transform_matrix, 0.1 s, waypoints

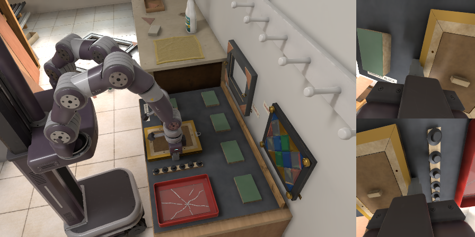R 428 -270 35, -1 -1 -100, -16 -99 1, 0. L 461 -72 38, 17 25 -95, -16 -95 -28, 0. Base. Camera 261 -909 923, 20 68 -71, 94 -33 -5
right matrix: 0.987 -0.161 -0.006 0.428 -0.161 -0.987 -0.013 -0.270 -0.004 0.014 -1.000 0.035; gripper: 0.000
left matrix: 0.972 -0.156 0.175 0.461 -0.197 -0.948 0.251 -0.072 0.127 -0.278 -0.952 0.038; gripper: 0.000
base: 0.000 0.000 0.000

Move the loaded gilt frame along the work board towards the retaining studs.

right matrix: 0.987 -0.162 -0.004 0.428 -0.162 -0.987 -0.001 -0.270 -0.004 0.001 -1.000 0.034
left matrix: 0.970 -0.160 0.181 0.461 -0.200 -0.952 0.231 -0.075 0.135 -0.261 -0.956 0.038
base: 0.000 0.001 0.001
